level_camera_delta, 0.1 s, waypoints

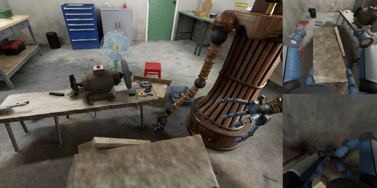R 220 1293 1085, -37 93 1, 49 20 -85, 18, tips 0 -3 181, 34 0 132, 0 35 132, -34 0 132. L 491 555 516, -87 50 1, -37 -66 65, 195, tips 0 110 179, 110 0 179, 0 -110 179, -110 0 179. Base. Camera 1313, 1 60 80, 100 -2 0

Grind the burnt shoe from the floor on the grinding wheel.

R515501484499501500499t500502499i500500500m500500500r500500500 L500499500500500500500 B501499500
